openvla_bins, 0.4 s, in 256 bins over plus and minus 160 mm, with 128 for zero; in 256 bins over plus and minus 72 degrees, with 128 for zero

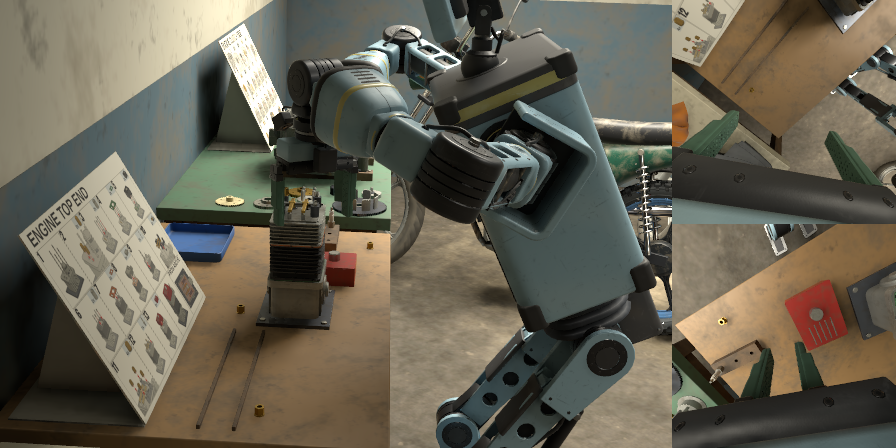R 13 -68 2025, -3 95 32, -31 30 -90, 28. L -35 -18 1434, -3 95 32, 88 -12 45, 110. Base. Camera 760, 3 -95 -32

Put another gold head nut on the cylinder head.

160 162 197 129 88 114 65 128 128 128 128 128 128 255 128 128 128
